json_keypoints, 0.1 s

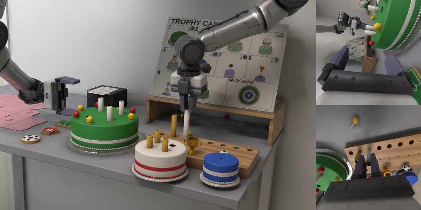R -79 -217 129, 9 -8 -99, -67 -75 0, 15. L 148 96 110, -64 -77 0, 0 0 -100, 94. Base. Camera -1219 235 465, 92 -29 -26, -29 -96 4
{"right": {"points": [-89.4, -206.8, 247.7, -67.2, -203.8, 128.5, -90.2, -229.6, 128.6]}, "left": {"points": [225.4, 188.4, 110.0, 148.5, 96.4, 53.0, 148.5, 96.4, 167.0]}, "base": [0.0, 0.0, 0.000]}

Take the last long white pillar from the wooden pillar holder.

{"right": {"points": [-91.7, -206.1, 270.6, -69.9, -204.6, 151.6, -89.9, -227.1, 151.5]}, "left": {"points": [225.1, 188.5, 110.0, 148.2, 96.4, 53.0, 148.2, 96.4, 167.0]}, "base": [-0.1, -0.1, 0.000]}
